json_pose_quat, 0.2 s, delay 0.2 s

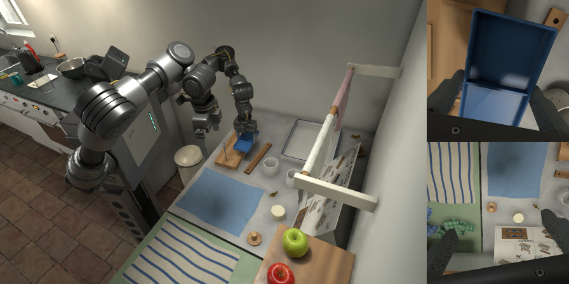R 451 -76 486, 0 0 -100, 0 100 0, 110. L 464 341 118, 1 1 -100, 98 -20 0, 83. Base. Camera 714 -653 1026, -30 69 -66, 95 28 -14
{"right": {"position": [0.451, -0.076, 0.486], "rotation": [0.001, -0.001, -1.000, 0.000], "gripper": 0.110}, "left": {"position": [0.464, 0.341, 0.118], "rotation": [0.001, -0.776, -0.631, -0.004], "gripper": 0.083}, "base": [0.000, 0.000, 0.000]}

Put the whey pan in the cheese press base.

{"right": {"position": [0.451, -0.075, 0.486], "rotation": [0.000, -0.001, -1.000, 0.000]}, "left": {"position": [0.400, 0.351, 0.087], "rotation": [0.001, -0.773, -0.635, 0.001], "gripper": 0.078}}
